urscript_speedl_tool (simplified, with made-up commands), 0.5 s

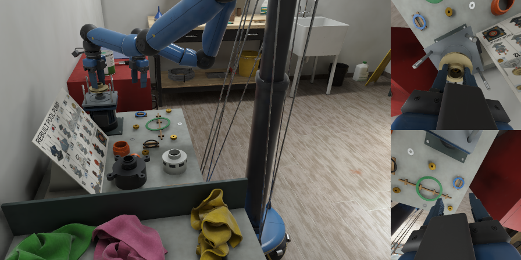R -272 530 1367, -8 100 -1, -69 -5 72, 63. L -436 495 1257, 0 100 0, -42 0 -91, 39. Base. Camera 724, 1 50 86, 100 -1 0

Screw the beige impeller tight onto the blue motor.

right: speedl(in_tool([0.000, 0.000, 0.000, 0.00, 0.00, 0.00]), a=5)
right: rq_move(84)
left: speedl(in_tool([0.001, 0.001, -0.001, 0.00, 0.00, -0.82]), a=5)
left: rq_move(110)
set_base([0.000, 0.000, 0.000])
